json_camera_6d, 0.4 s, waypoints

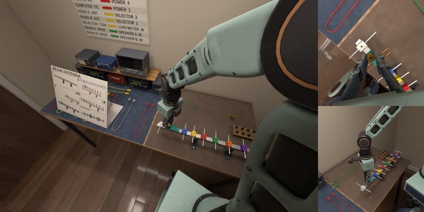R 48 91 622, 0 62 78, 73 -54 42, 22. Head 33 52. Camera 675, 0 -62 -78
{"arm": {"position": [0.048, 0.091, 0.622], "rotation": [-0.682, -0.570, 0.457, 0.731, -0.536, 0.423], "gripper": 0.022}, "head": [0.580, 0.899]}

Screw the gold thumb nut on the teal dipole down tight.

{"arm": {"position": [0.048, 0.089, 0.620], "rotation": [-0.844, -0.418, 0.336, 0.537, -0.662, 0.524], "gripper": 0.033}, "head": [0.577, 0.899]}
